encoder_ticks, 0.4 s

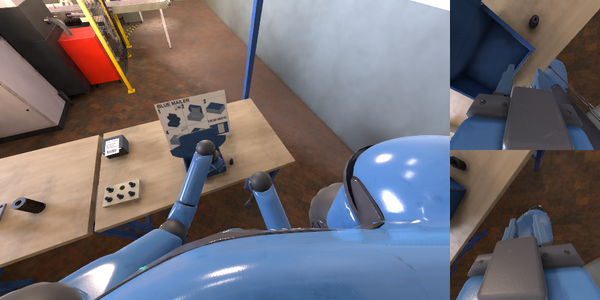R joints -5 -26 138 -9 -100 36, 306 -231 114, 21 -14 -97, -56 -83 0, 34. L joints -36 18 93 6 -98 -22, 478 -95 115, 12 -20 -97, -86 -51 0, 44. Torso joints 725. Base. Head -17 56. Camera 98 -21 839, 53 -16 -83, -29 -96 0
1994,1747,3619,1945,908,2463,34,1643,2250,3104,2111,934,1794,44,725,0,0,2048,1853,2686

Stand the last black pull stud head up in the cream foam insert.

1994,1747,3619,1946,907,2463,34,1612,2413,2810,2144,1053,1639,44,725,0,0,2048,1855,2686
